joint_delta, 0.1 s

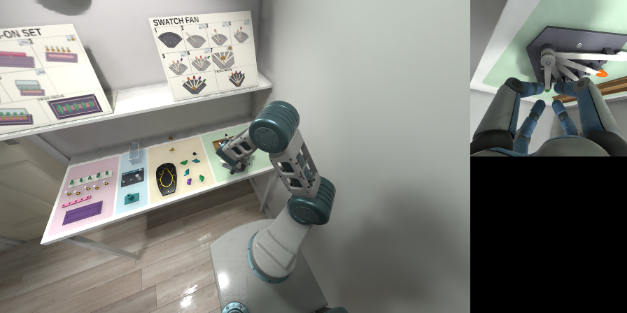R joints 61 -101 31 122 40 15 21, 542 -79 53, 49 -41 -77, 87 19 45, 29, tips 0 -25 157, 27 0 157, 0 22 156, -22 0 156. Torso joints 539. Base. Camera 13 140 726, 61 -19 -77, -30 -95 0

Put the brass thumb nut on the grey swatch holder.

R479512467482510538465522t500490501i509500500m500512501r488500501 B500500500
